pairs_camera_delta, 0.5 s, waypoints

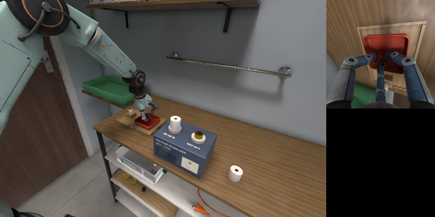R -84 39 794, 15 68 72, -91 38 -17, 24, tips 0 -20 146, 17 9 146, -18 10 146. Base. Camera 486, 2 -87 -50

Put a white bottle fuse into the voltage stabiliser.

position x=-4 y=-19 z=-7 rotation rx=-1.0 ry=-1.0 rz=-0.8 grip=+15 thumb thumb_x=+0 thumb_y=-7 thumb_z=+0 index index_x=+7 index_y=+4 index_z=+0 middle middle_x=-6 middle_y=+3 middle_z=+0 | base forward=+0 left=+0 turn_left=+0.0
